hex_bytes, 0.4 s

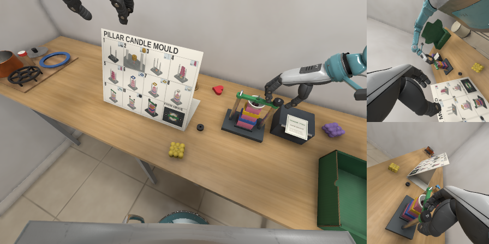R 300 343 323, 0 100 0, -82 0 57, 40, tips 12 19 124, 22 73 125, 4 74 125. L -141 102 310, 4 89 46, -99 0 10, 54, tips 15 -12 124, 21 -81 125, 4 -82 125. Base. Head 2 54. Camera 521, 0 81 58, 100 0 0

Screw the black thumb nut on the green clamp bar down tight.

7E38038008008008009A18118047FC80080080080080080080080080080080080070F800800800800800800800800800800800800800800
